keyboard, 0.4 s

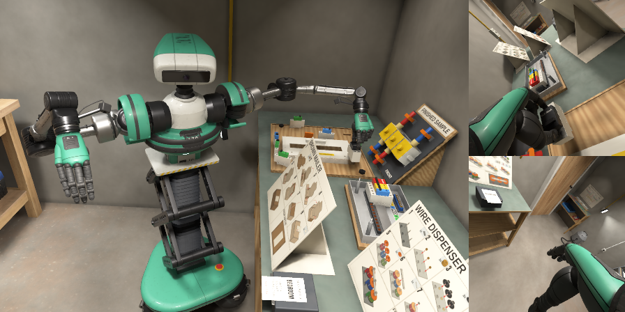R -374 516 748, 0 100 0, 45 0 -90, 96, tips 15 -12 123, 21 106 124, 4 106 125, -13 107 122, -28 104 102. L 551 684 1340, 1 100 -2, 2 2 100, 25, tips 15 -19 124, 15 -74 125, 7 -44 64, -10 -41 57, -21 -41 52. Base. Camera 826, 1 49 87, 100 -3 0

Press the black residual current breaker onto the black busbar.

L> d4 r34 s86 q23 j1 x15 thumb 1 -14 -4 index 2 14 -4 middle 0 -1 0 ring -1 -1 -1
